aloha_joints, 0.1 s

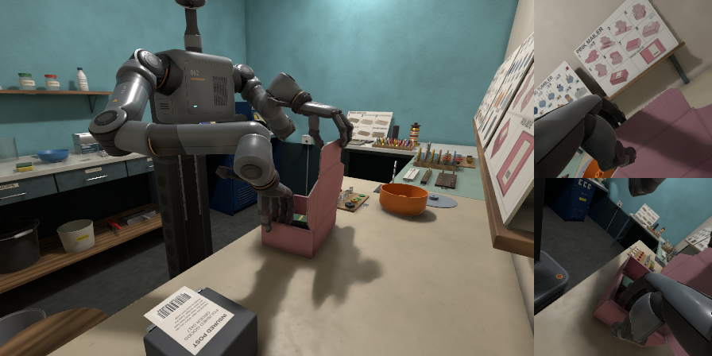R joints 33 45 -35 87 90 -77 -69, 552 -188 897, 0 1 -100, -11 99 1, 26, tips 17 25 124, 25 68 124, 6 68 125, -15 69 121. L joints 43 13 -48 97 -10 -87 64, 633 -24 1087, 34 3 -94, -94 -10 -34, 37, tips 17 -20 123, 26 -73 124, 6 -73 125, -15 -74 121. Torso joints 745. Base. Camera 902 -669 1204, -58 76 -30, 80 61 -1
[0.743, 0.231, -0.835, 1.699, -0.169, -1.520, 1.119, 0.38, 0.017, -0.020, 0.123, 0.026, -0.073, 0.124, 0.006, -0.073, 0.125, -0.015, -0.074, 0.121, 0.580, 0.793, -0.603, 1.512, 1.571, -1.346, -1.208, 0.28, 0.017, 0.025, 0.124, 0.025, 0.068, 0.124, 0.006, 0.068, 0.125, -0.015, 0.069, 0.121, 0.745, 0.000, 0.000, 0.000]

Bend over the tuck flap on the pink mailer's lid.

[0.726, 0.235, -0.843, 1.692, -0.181, -1.500, 1.128, 0.38, 0.017, -0.020, 0.123, 0.026, -0.074, 0.125, 0.006, -0.074, 0.125, -0.015, -0.074, 0.121, 0.580, 0.793, -0.603, 1.513, 1.572, -1.346, -1.207, 0.27, 0.017, 0.025, 0.124, 0.025, 0.068, 0.125, 0.006, 0.067, 0.124, -0.015, 0.069, 0.121, 0.745, 0.000, 0.000, 0.000]
